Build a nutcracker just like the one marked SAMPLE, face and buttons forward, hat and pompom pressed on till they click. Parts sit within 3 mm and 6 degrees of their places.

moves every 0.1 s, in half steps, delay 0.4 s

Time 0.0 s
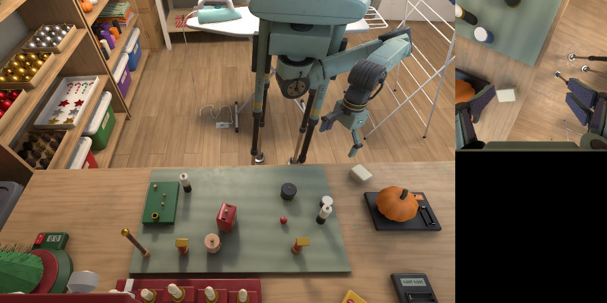C552 R587668387496600491464507593120e646626460

hold
E509498
E532494
E564487
E598481
E624476
E639473
E642472
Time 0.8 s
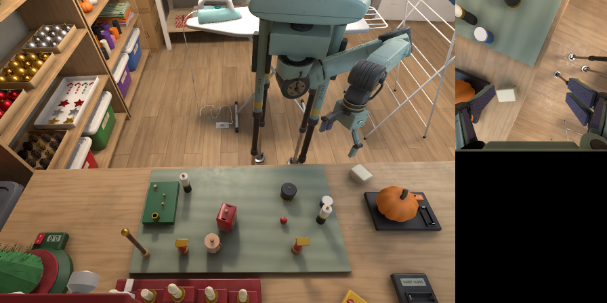C552 R587668387496600491464507593120e646626460

E630474
E605479
E569486
hold
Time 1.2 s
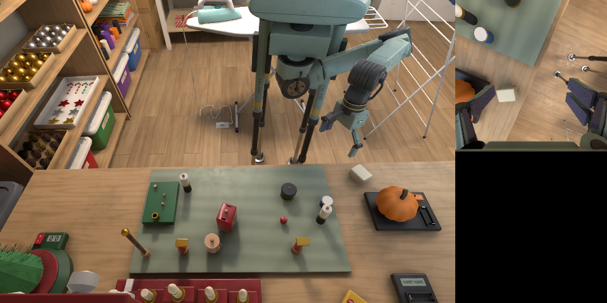C552 R587668387496600491464507593120e646626460

hold
hold
hold
hold
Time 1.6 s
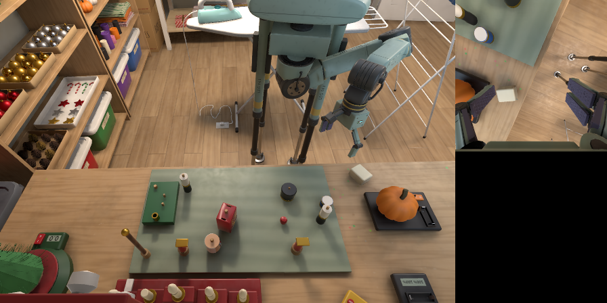C552 R587668387496600491464507593120e646626460

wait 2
E492502
E469507
E437514
E403522
E374528
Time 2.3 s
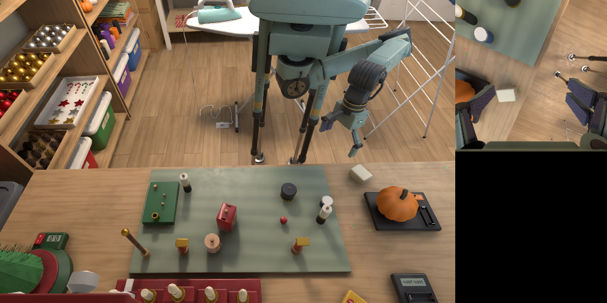C552 R587668387496600491464507593120e646626460

E357532
E353532
E363530
E383525
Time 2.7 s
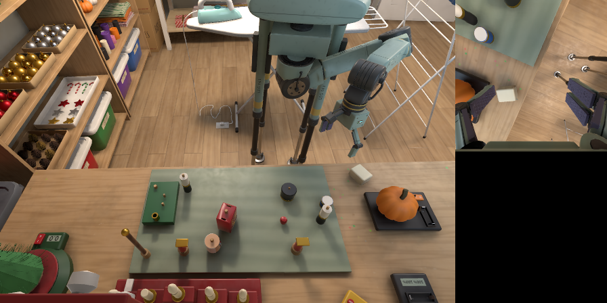C552 R587668387496600491464507593120e646626460

E415518
hold
hold
hold
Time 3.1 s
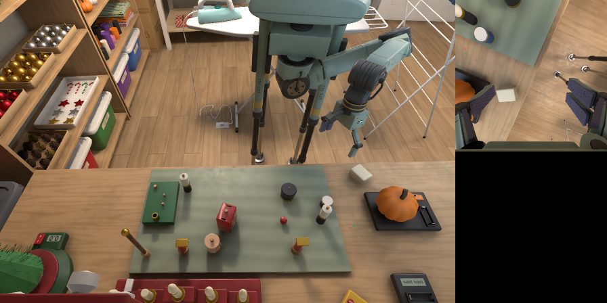C552 R587668387496600491464507593120e646626460

hold
hold
hold
hold
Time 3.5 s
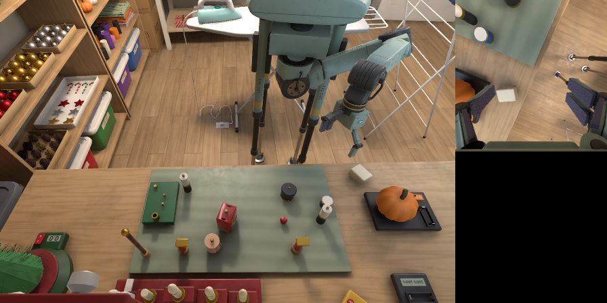C552 R587668387496600491464507593120e646626460

R495500489499492503460
R492502477497484509460
R487502463492476520460
R483504452487468528460
R477504439484460530460
R473506427483452528460
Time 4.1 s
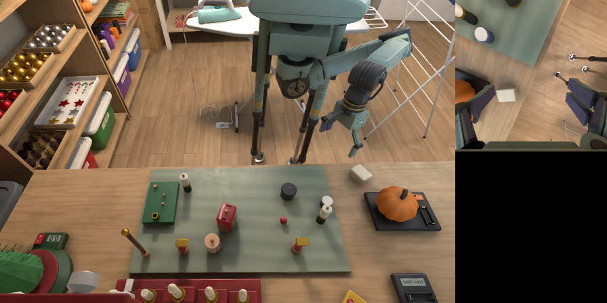C552 R587668386495599491462507592120e645625460

R473508419484446523460
R472508418487444516500
R471512416494442509500e486472435
R473516419501442504500e484486410
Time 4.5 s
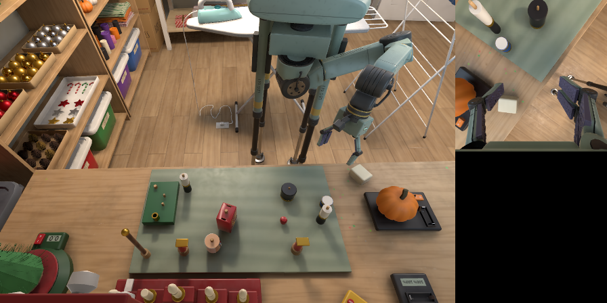C552 R582669374480595478437504578088e647629458

R477520429503448501500e484498407
R483524444503458501500e483506420
R489526469500474500500e494518451
R496526486e502526474
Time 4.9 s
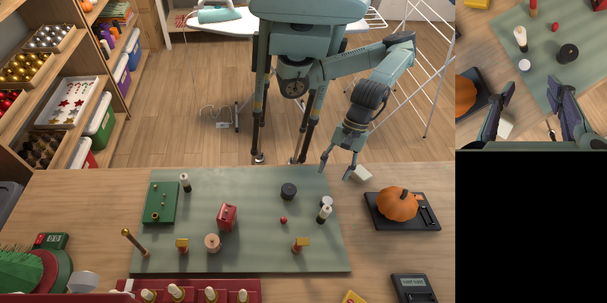C552 R577671359481592465413502550056e645625450

R499518498497496499500e504520492
R500510500
R500504500500500500500
hold
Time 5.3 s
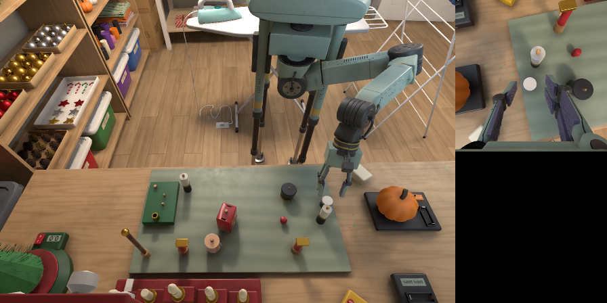C552 R573676347492593463402500521053e642628433

hold
hold
hold
hold
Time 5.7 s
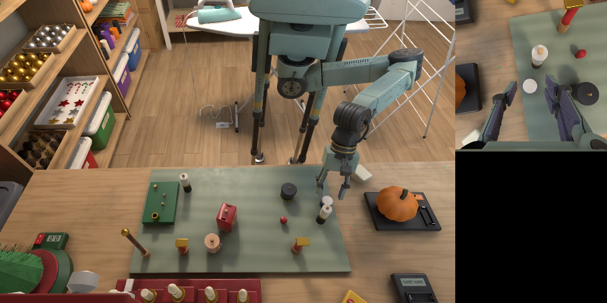C552 R573678346492592463402500520053e643629432

hold
R502520499
R503540498
R503550498
R500548500
R500534500
R500516500
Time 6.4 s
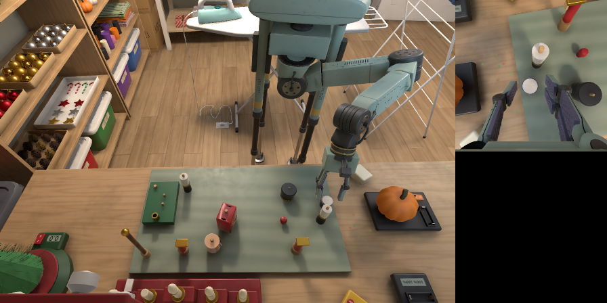C552 R574681346492593463402500520053e643630432

R500506500
hold
hold
R500500500500500500470
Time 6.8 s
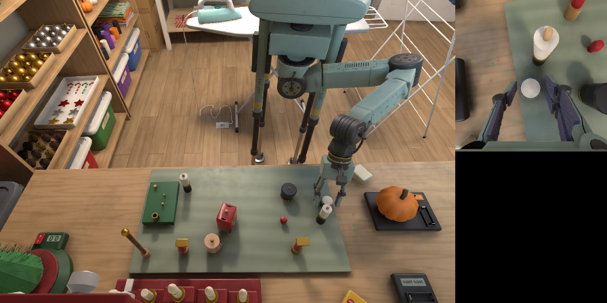C552 R574690346492592463402500521053e644634432

hold
hold
hold
hold
hold
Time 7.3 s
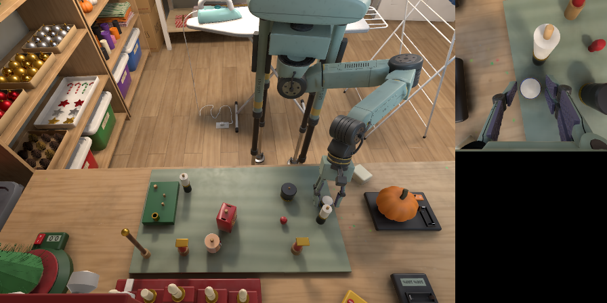C552 R574690346492592463402500521053e644634431

hold
hold
hold
hold
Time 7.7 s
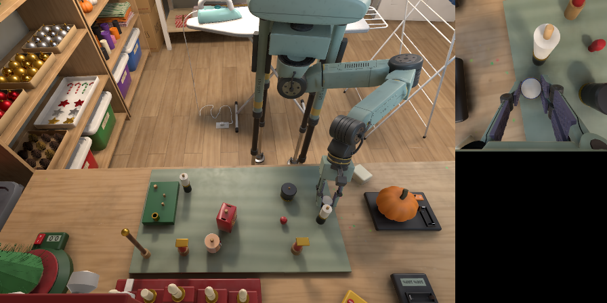C552 R574690346492592463402500521035e644634431

R498484501
R491468501
R467450505500504500500
R436440508500508500500
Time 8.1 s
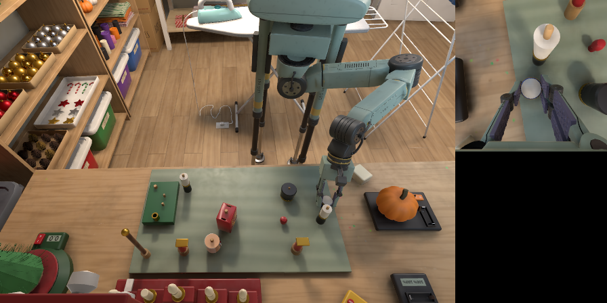C552 R574690346492592463402500521034e644634431

R410438512500510500500
R396444513500512500500e459476431
R387448514500512500500e452490417
R385454514500512500500e447500408
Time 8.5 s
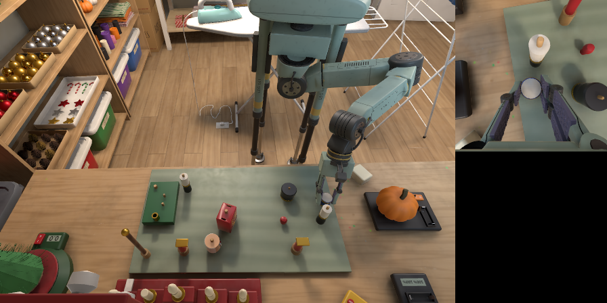C552 R569682347491592463403500522034e641628428

R383458515501512502500e437500408
R384462516501512502500e428490416
R380464517500514500500e417496414
R377466516500514500500e409498416
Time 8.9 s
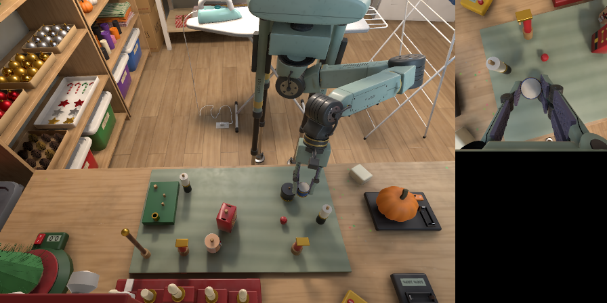C552 R546670350489592463405501530034e631625412

R378472515498512501500e401508419
R380476517498512501500e398498433
R380480517500512500500e398484450
R378480515498512501500e391492454
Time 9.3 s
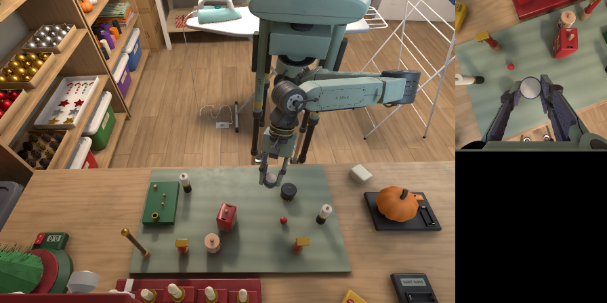C552 R521662353486593465408500539033e613624393

R375484518499514503500e385510453
R377492516499514503500e386506465
R374496516498514501500e386494479
R375502518498512501500
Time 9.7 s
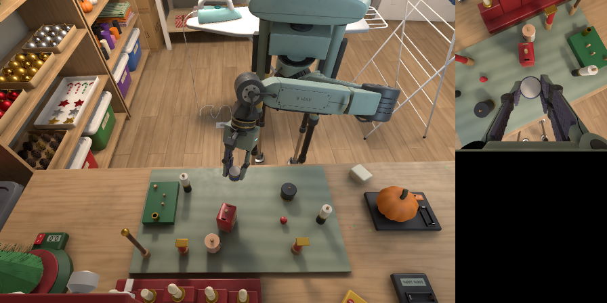C552 R498658356483593467411501546033e596622383

R377512516498512501500
R378522515499514503500
R385540514499514503500
R395558512499512503500
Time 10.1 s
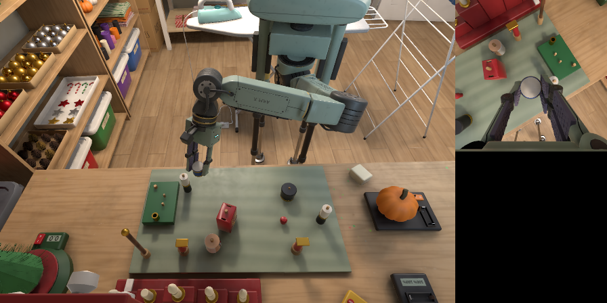C552 R472655360480593469416500555033e571622376

R420576510498510501500
R447584506498508501500
R474570500499506503500
R490552499
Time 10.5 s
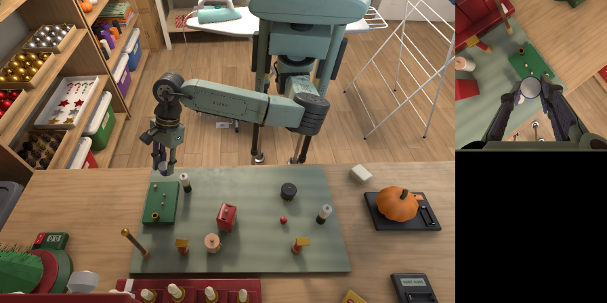C552 R446660363477593471422500562033e548623376

R502528499
R502514499
R502506499
hold
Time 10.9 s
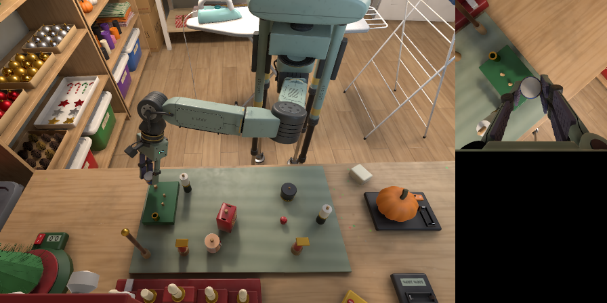C552 R433677365475593472426500567033e538632375

hold
hold
hold
hold
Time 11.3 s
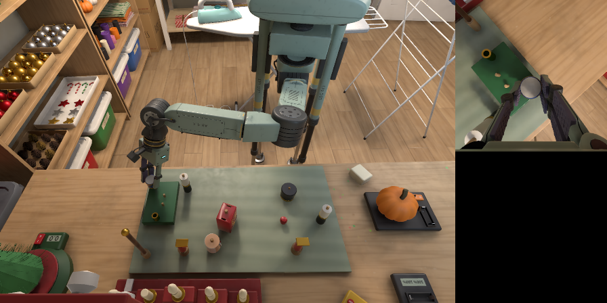C552 R433680365474592472426500567033e538633374

hold
R503500501
R506500501
R506504501
R503506501
R502510499
R500510500
R500512500
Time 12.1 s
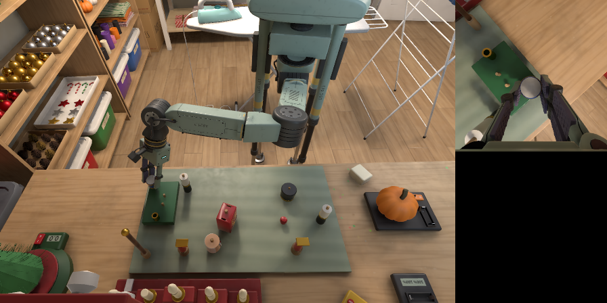C552 R434680365474592472426500567033e539633374

R500510500
R500514500
R500518500
R500502500
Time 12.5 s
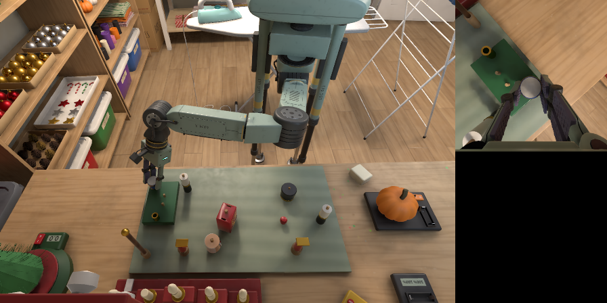C552 R434682365474592472426500567033e540633374

hold
hold
R500502500500500500500
hold
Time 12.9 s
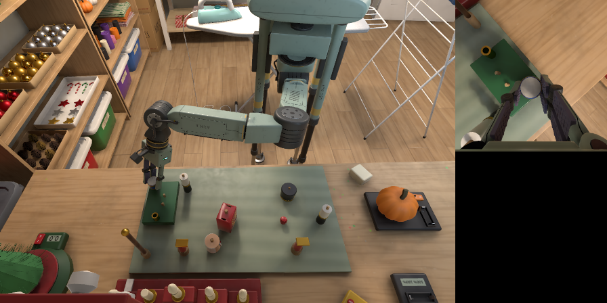C552 R434682365474592471426500567033e540633374

hold
R500498500
R498494501
R498492501
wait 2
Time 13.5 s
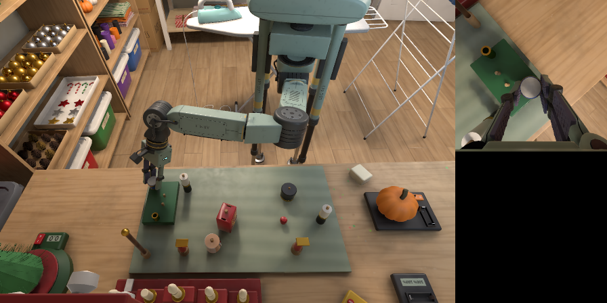C552 R434682365474592471426500567033e540633374

R500498500
hold
hold
hold
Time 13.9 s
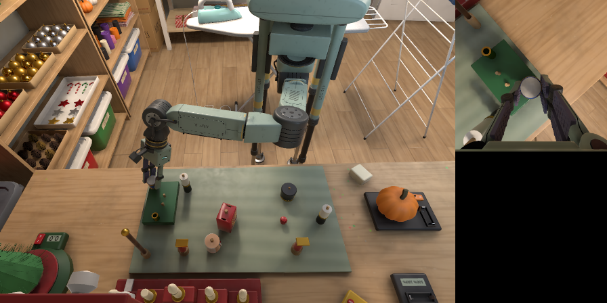C552 R434681365474592472426500567033e539633374

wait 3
R502502499
R502504499
R500508500
R500510500
R500512500
R500514500
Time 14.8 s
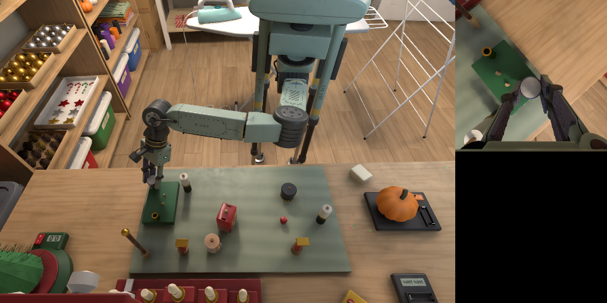C552 R434681365474592472426500567033e539633374

R500518500
R500502500
hold
hold
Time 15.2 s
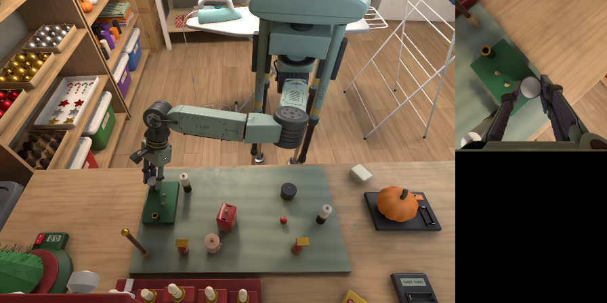C552 R434682365474592471426500567033e540633374

R500502500
hold
hold
R500498500
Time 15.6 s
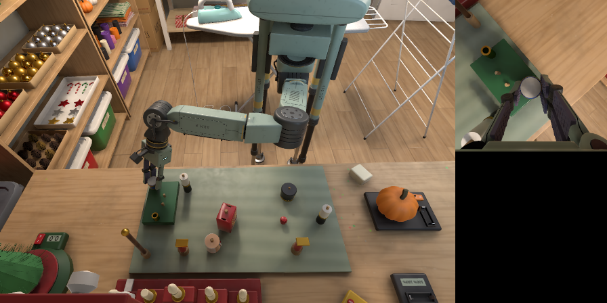C552 R434682365474592471426500567033e540633374

R500494500
R500492500
hold
R500498500
R500498500
hold
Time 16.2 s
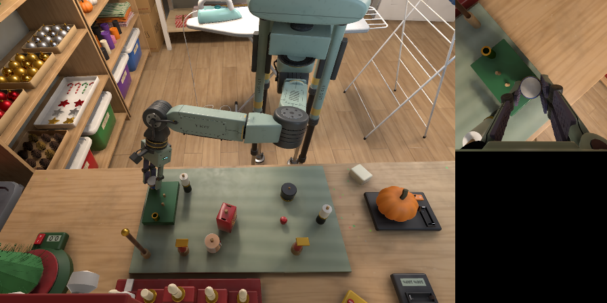C552 R434681365474592472426500567033e540633374

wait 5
R500502500
R500504500
R500508500
R500510500
R500512500
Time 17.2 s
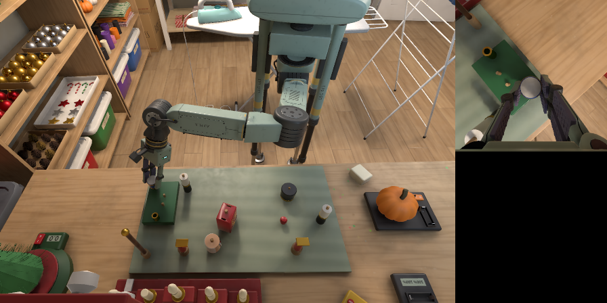C552 R434681365474592472426500567033e540633374

R500514500
R500518500
R499502498
hold
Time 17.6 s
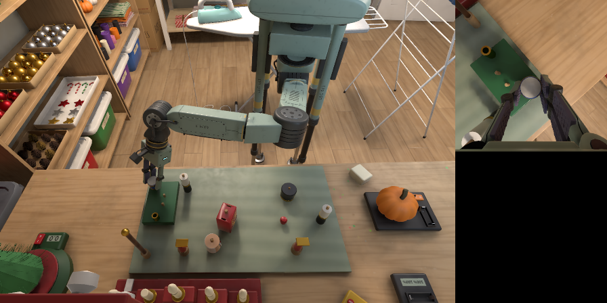C552 R434682365474592471426500567033e540633374

hold
hold
R499498503
hold
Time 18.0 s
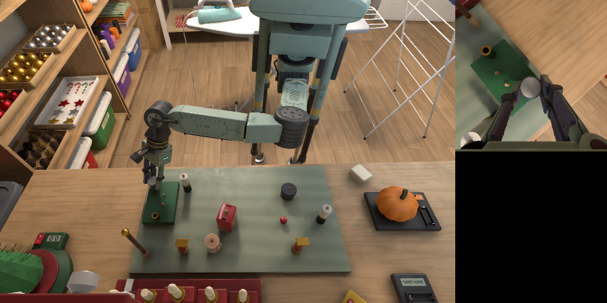C552 R434682365474592471426500567033e540633374

hold
R499498503493500500500
R501498504486500500500
R501498502486500500500
R500498500493500500500
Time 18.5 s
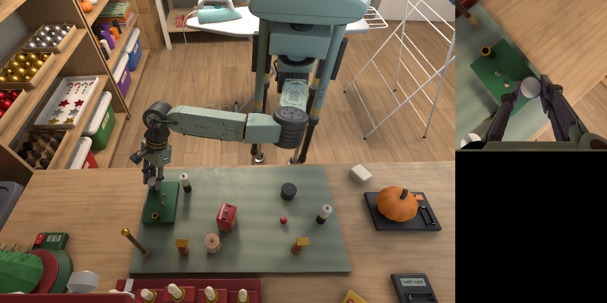C552 R434682365474592471426500567033e539633374

hold
hold
hold
hold
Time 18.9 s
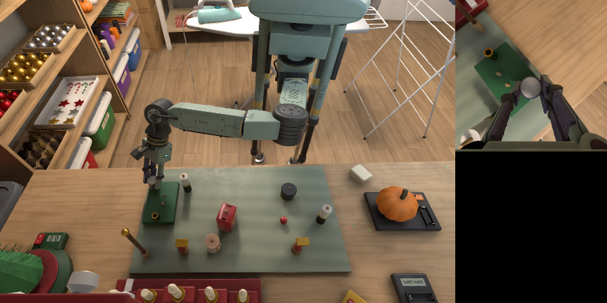C552 R434682365474590464426506567033e539631375

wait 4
R502502499
hold
R501506497
R499508498
R500508500
R500508500
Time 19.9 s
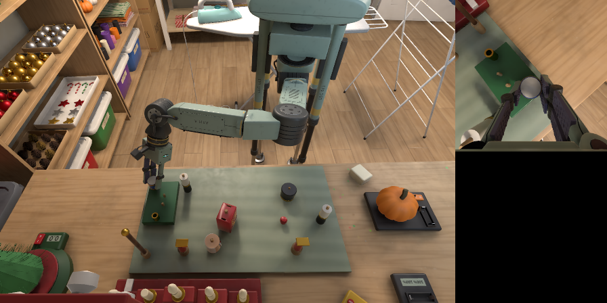C552 R434682365474590464426506566033e539631375

R500508500
R500508500
hold
R500502500
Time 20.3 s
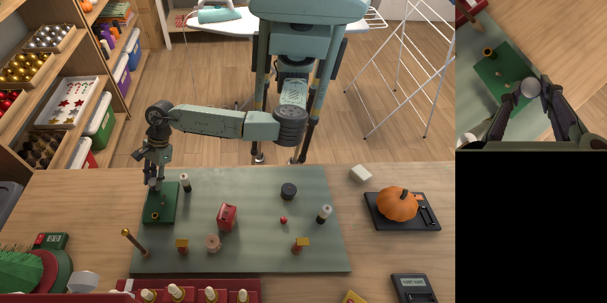C552 R434683365474590464426506566033e539632374

hold
hold
R500502500500500500511
hold
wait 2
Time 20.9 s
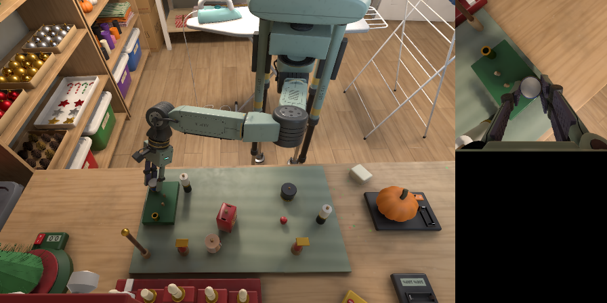C552 R434685365474590464425506566033e539632374

hold
hold
R500486500
R502472499
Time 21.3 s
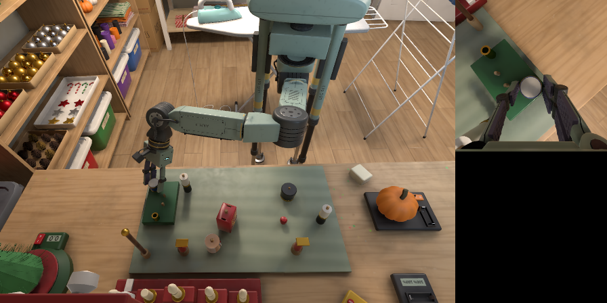C552 R434685365474590464425506566044e539633374

R508456502500502500500
R520446501
R545436499503506501500
R568434498506508501500
R583438498507508503500
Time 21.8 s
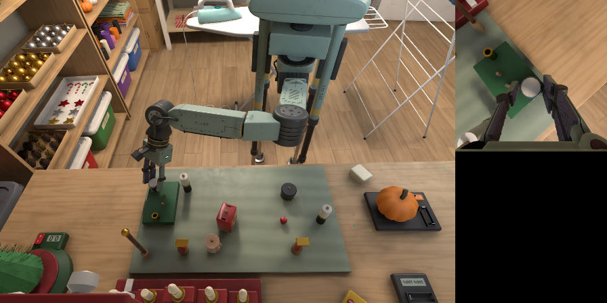C552 R434682365474589464426506567044e540631375

R584448500506508501500
R571466499506508501500
R552482499504506499500
R528502499
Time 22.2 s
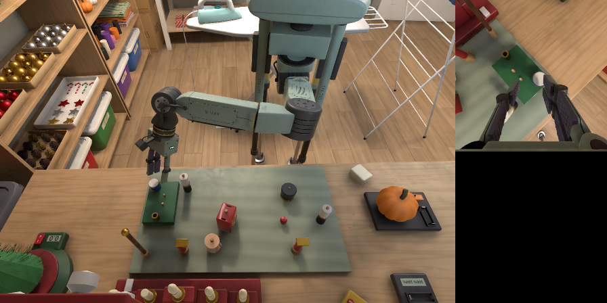C552 R445667365472590467429503570044e554625374

R510516501
R502518499
R500510500
R500504500
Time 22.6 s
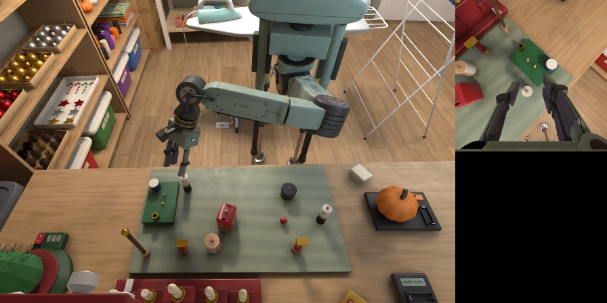C552 R458661365469590471432500573044e565624374

hold
hold
hold
R502514499
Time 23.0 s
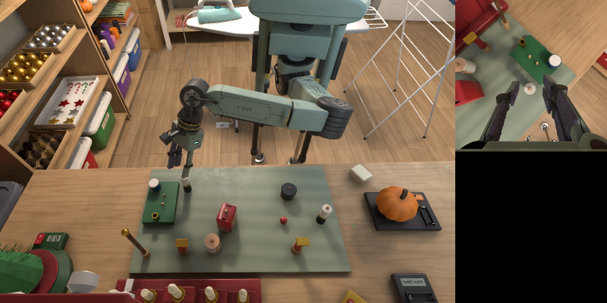C552 R459664365470591471432500573044e566626374

R503532498
R503548498
R502556499501500502500
R500550500
R500538500
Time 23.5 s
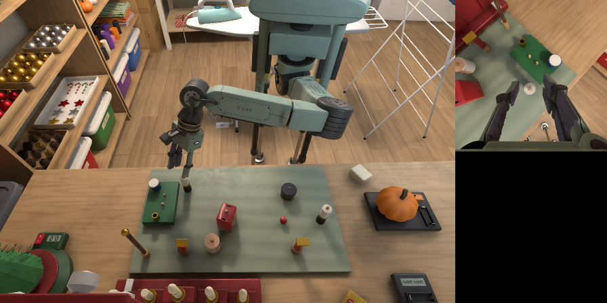C552 R459666365470591471432501573044e567627373

R502522499
R502512499
hold
hold
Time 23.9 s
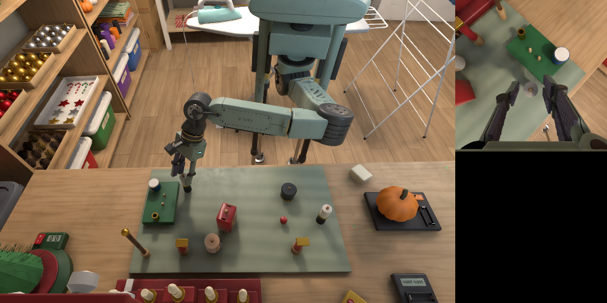C552 R460676365469591472432500573044e568631372

R498500501500500500469
hold
R500500500
hold
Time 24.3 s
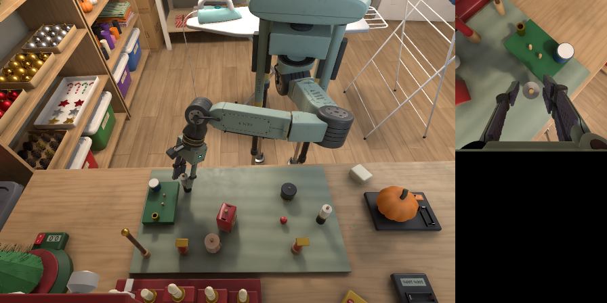C552 R460679364469591472432500573044e568632372

hold
hold
hold
hold
